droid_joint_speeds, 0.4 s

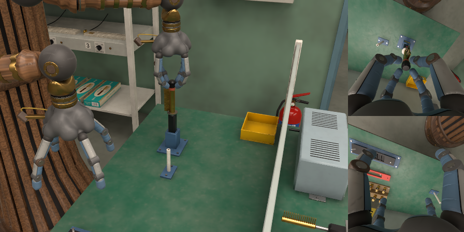R joints 42 38 -77 91 37 -99 -51, 659 -159 973, 0 0 -100, 0 100 0, 195, tips 0 -110 179, 109 0 179, 0 109 179, -109 0 179. L joints -55 64 106 112 -59 -86 -61, 573 285 1036, 0 0 -100, -100 -1 0, 35, tips 0 28 179, 27 0 179, 0 -27 179, -28 0 179. Torso joints 599. Camera 1369 -505 1550, -61 61 -50, 71 70 -1

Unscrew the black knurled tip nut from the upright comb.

[0.00, 0.00, 0.00, 0.00, 0.00, 0.00, 0.00, 0.00, 0.000, 0.000, 0.000, 0.000, 0.000, 0.000, 0.000, 0.000, 0.000, 0.000, 0.000, 0.000, -0.10, -0.37, -0.25, 0.00, 0.24, -0.34, -1.76, 0.82, 0.000, 0.000, 0.000, 0.000, 0.000, 0.000, 0.000, 0.000, 0.000, 0.000, 0.000, 0.000, -0.002]
